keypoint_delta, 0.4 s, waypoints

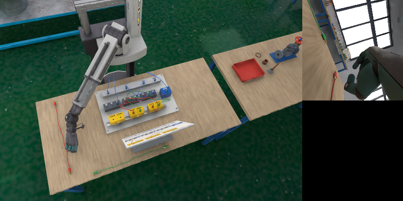R -411 1403 265, -25 62 -74, 50 -57 -65, 2, tips 18 32 104, 19 63 105, 6 36 87, -8 31 79, -18 32 70. Base. Camera 2276, 8 90 43, 100 -9 0

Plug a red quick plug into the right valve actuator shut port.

R489491466513536539493528526t500500500i500500500m500500499r499500499l500501500 B500500500
